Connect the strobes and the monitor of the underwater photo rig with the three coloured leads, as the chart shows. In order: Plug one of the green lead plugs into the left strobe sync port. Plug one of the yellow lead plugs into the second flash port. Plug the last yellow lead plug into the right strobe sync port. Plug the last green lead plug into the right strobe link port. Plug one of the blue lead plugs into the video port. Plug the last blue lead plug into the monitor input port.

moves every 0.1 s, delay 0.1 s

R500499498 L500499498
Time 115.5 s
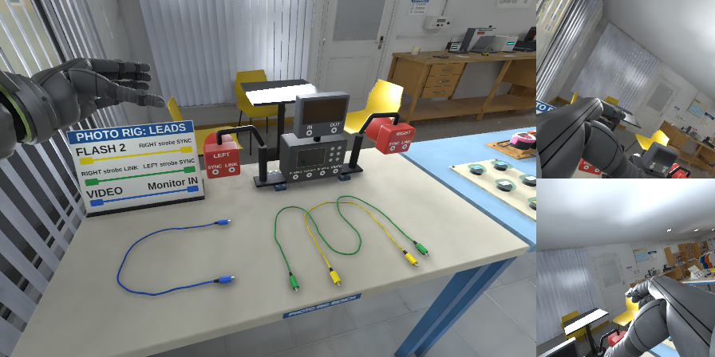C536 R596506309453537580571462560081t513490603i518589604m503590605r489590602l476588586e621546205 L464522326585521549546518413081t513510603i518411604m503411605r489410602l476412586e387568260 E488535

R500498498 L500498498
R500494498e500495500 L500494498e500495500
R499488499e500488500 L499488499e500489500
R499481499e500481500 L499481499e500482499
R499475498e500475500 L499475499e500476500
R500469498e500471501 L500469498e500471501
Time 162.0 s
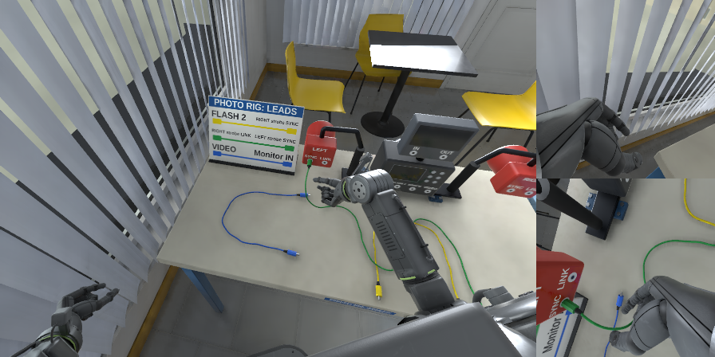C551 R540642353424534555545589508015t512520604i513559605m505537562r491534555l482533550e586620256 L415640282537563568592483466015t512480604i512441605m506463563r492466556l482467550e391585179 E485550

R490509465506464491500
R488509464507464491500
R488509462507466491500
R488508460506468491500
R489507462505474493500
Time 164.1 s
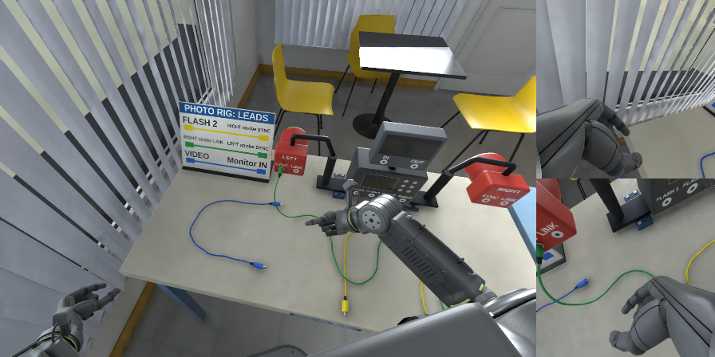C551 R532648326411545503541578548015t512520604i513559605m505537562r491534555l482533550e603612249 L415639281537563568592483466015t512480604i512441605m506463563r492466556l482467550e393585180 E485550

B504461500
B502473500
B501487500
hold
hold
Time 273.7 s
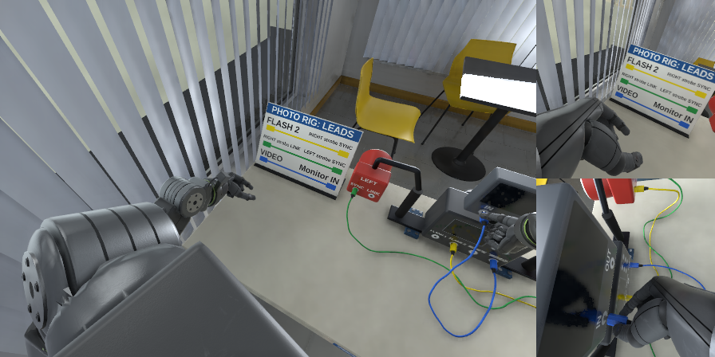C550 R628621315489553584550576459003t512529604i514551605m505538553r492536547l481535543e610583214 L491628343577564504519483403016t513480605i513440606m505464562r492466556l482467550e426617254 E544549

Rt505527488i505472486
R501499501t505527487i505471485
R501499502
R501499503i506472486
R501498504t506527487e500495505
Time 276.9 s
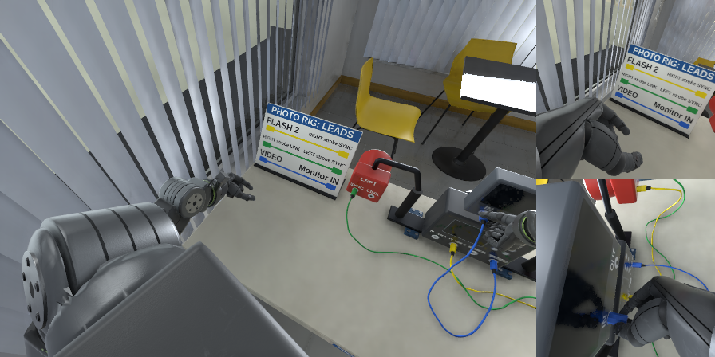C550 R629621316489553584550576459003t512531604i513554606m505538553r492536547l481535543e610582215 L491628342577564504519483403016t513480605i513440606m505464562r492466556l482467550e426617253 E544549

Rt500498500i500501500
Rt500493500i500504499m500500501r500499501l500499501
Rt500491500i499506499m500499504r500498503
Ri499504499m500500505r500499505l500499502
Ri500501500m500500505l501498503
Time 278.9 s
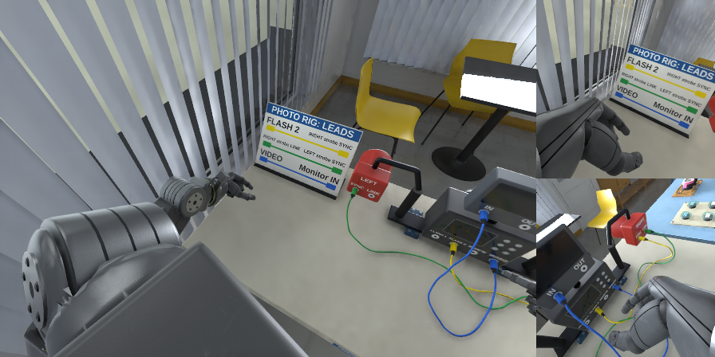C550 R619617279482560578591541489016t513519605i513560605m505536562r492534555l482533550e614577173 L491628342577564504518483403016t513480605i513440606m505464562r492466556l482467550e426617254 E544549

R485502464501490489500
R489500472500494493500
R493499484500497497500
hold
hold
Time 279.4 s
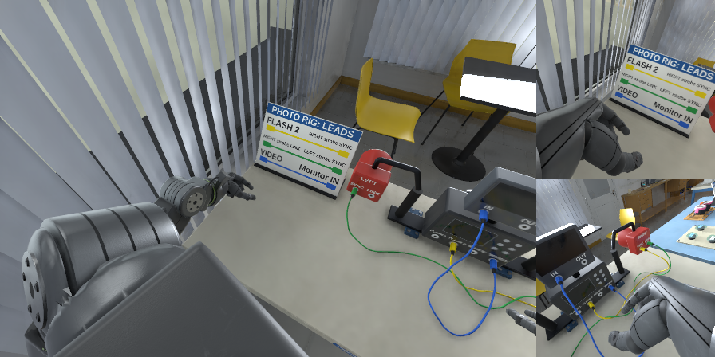C550 R613618266481562576597525503016t513519605i513560605m505536562r492534555l482533550e611572159 L491628343577564504519483403016t513480605i513440606m505464562r492466556l482467550e426617255 E544549

R499500499
hold
hold
hold
hold
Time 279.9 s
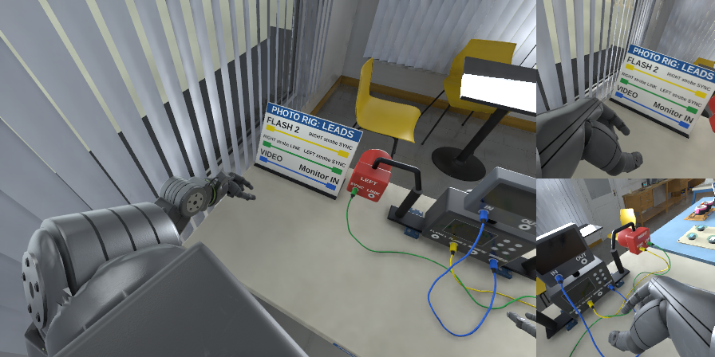C550 R613618265481562576597526503016t513519605i513560605m505536562r492534555l482533550e610572159 L491628343577564504519483403016t513480605i513440606m505464562r492466556l482467550e426617255 E544549

R499499500
hold
hold
hold
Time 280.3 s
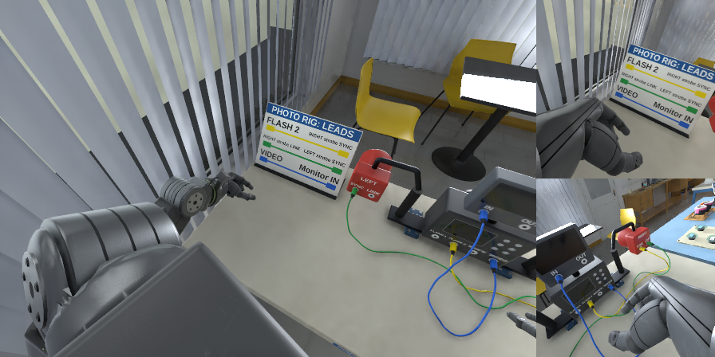C550 R613618265481562576597526503016t513519605i513560605m505536562r492534555l482533550e610572159 L491628343577564504519483403016t513480605i513440606m505464562r492466556l482467550e426617255 E544549

R499500500
done
